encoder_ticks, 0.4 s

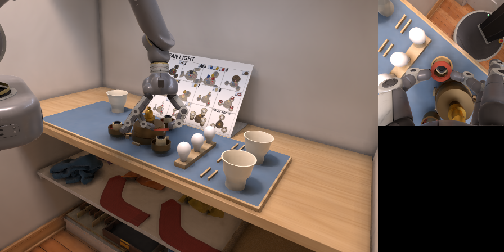R joints -14 37 2 111 -38 56 -129, 513 50 92, -13 -32 -94, -85 52 -6, 40, tips 0 -33 158, 30 114 166, 0 31 160, -30 110 168. Torso joints 790. Base. Camera 77 -646 440, 57 73 -38, 80 -60 6
1885,2466,2067,3308,1620,2680,577,40,0,-33,158,30,114,166,0,31,160,-30,110,168,790,0,0,2048

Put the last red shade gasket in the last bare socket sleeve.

1874,2480,2055,3308,1633,2665,579,25,0,-31,157,30,114,166,0,28,159,-30,110,168,791,0,0,2048
